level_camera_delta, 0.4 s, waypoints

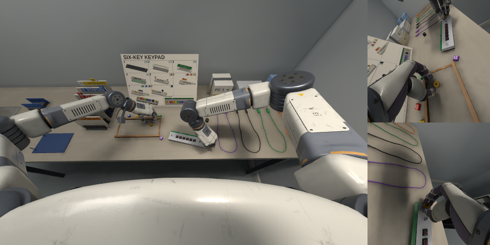R 118 588 250, 0 100 0, 82 0 -58, 12, tips 15 34 124, 24 60 125, 6 60 125, -10 43 56, -22 41 51. L -194 588 378, 0 100 0, -97 0 -26, 24, tips 15 -27 125, 24 -66 125, 6 -66 126, -10 -40 66, -21 -39 59. Base. Head 0 58. Camera 628, 0 85 53, 100 0 0

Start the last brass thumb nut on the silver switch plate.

R500500500500500500488t501513496i499493497m500494497r500500500l501500500 L501523494500500500499t500499500i500500500m500500499r500500499l500500499 B500500500 E500500
